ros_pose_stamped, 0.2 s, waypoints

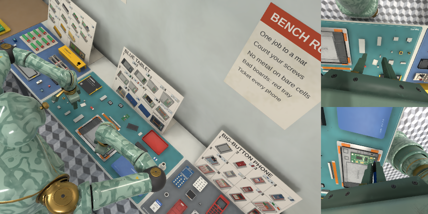R 355 -89 71, -3 9 -100, -90 -43 -1, 11. L 406 210 85, 0 0 -100, 18 98 0, 43. Base. Camera 57 -499 1282, 48 27 -84, 68 -72 15
right_pose: {position: {x: 0.3553, y: -0.0891, z: 0.0708}, orientation: {x: -0.844, y: 0.535, z: 0.037, w: 0.028}}
right_gripper: {position: 0.0109}
left_pose: {position: {x: 0.4057, y: 0.2102, z: 0.0850}, orientation: {x: -0.091, y: -0.996, z: 0.000, w: 0.001}}
left_gripper: {position: 0.0431}
base: {forward: 0.0000, left: 0.0000, turn_left: 0.000}

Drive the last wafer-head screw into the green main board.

right_pose: {position: {x: 0.3544, y: -0.0883, z: 0.0684}, orientation: {x: -0.682, y: 0.731, z: 0.021, w: 0.024}}
right_gripper: {position: 0.0000}
left_pose: {position: {x: 0.4062, y: 0.2101, z: 0.0847}, orientation: {x: -0.091, y: -0.996, z: 0.000, w: 0.002}}
base: {forward: 0.0000, left: -0.0001, turn_left: 0.000}
